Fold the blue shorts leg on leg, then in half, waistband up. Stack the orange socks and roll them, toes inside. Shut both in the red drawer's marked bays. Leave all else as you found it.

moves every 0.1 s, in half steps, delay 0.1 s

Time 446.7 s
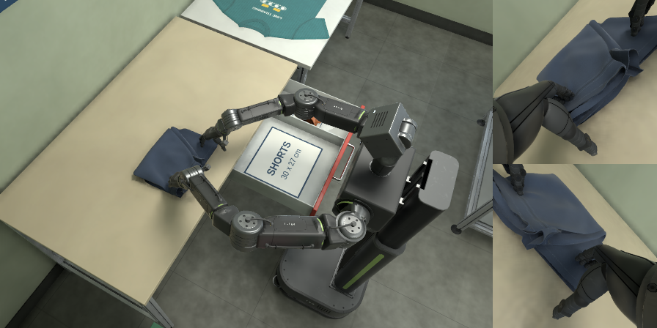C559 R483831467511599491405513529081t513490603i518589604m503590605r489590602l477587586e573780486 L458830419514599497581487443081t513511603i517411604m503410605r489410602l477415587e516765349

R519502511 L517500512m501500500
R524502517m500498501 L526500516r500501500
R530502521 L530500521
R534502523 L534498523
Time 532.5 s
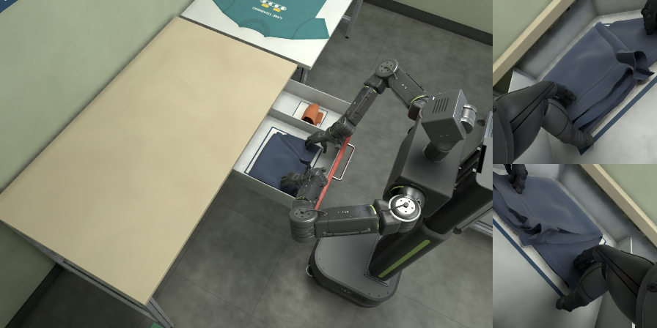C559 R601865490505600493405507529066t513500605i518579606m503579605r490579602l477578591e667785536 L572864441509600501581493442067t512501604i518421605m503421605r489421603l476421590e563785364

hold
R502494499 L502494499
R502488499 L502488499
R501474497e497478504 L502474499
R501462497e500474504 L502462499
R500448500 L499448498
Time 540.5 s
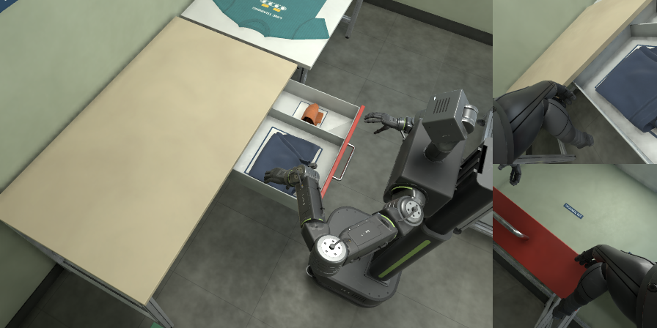C559 R668857519429569514434428518081t513489603i518588605m503590605r489590602l476588586e735828443 L549819420503600504582499442067t512501604i518421605m503421605r489421603l476421590e573761331

hold
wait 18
R501500502
R499500503
R494500505
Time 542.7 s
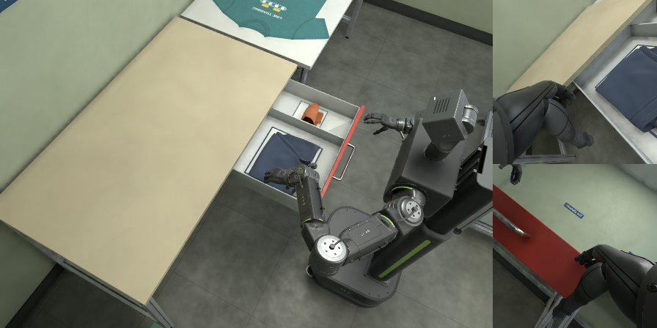C559 R668858520429569514433428518081t513489603i518588605m503590605r489590602l476588586e735828443 L549819420503600504582499442067t512501604i518421605m503421605r489421603l476421590e573761331

R487498506
R482498509
R479500511
R473500513
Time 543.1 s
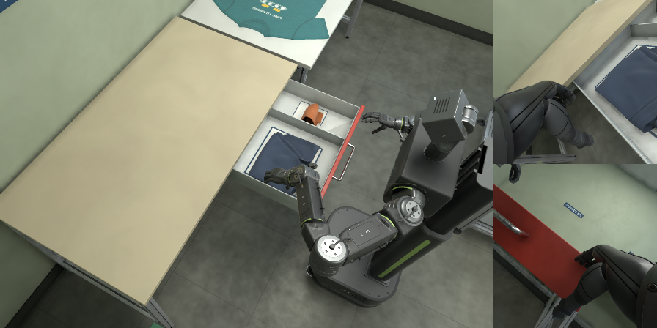C559 R665857521429569514433428518081t513489603i518588605m503590605r489590602l476588586e734829444 L549819420503600504582499442067t512501604i518421605m503421605r489421603l476421590e573761331

R468500516
R459500521e498512532
R454500525r499503499e505506542
R450500525e513500552
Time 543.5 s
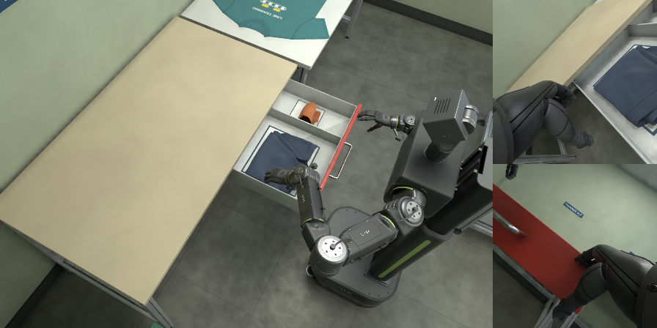C559 R660857524429569514434427518081t513489603i518588605m503590605r490588603l476588586e733831448 L549819420503600504582500442067t512501604i518421605m503421605r489421603l476421590e573761331

R449500528r499504499e513498556
R450500525e505502554
R450500525
R450500525r498505499
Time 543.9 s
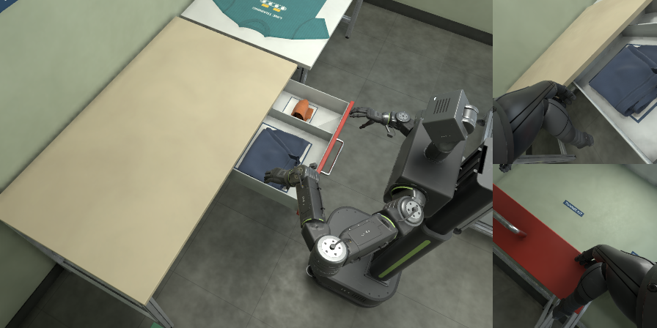C559 R652857528429569514434428518081t513489603i518588605m503590605r490588602l476588586e734831457 L549819420503600504582500442067t512501604i518421605m503421605r489421603l476421590e573761331

R448500526
R449500528r499505499
R449498528r499505499
R451498527
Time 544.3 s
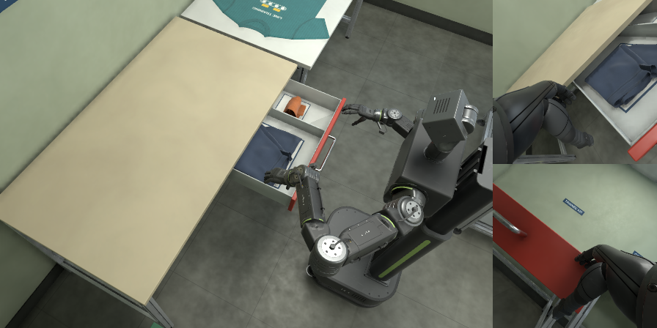C559 R643858532429569514434428518081t513489603i518588605m503590605r490589602l476588586e731834464 L549819420503600504582500442067t512501604i518421605m503421605r489421603l476421590e573761331

R450498525r498505499
R450500525r498506498
R450500525e477506547
R449498528e478506549
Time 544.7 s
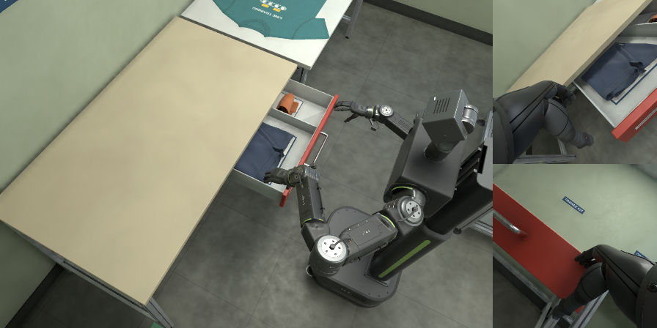C559 R633858538429569514434428518081t513489603i518588605m503590605r490589603l476588586e727837472 L549819420503600504582500442067t512501604i518421605m503421605r489421603l476421590e573761331

R451498527e474506547
R451498527r498506498e468506543
R450498525e467506541
R450498525e464506540
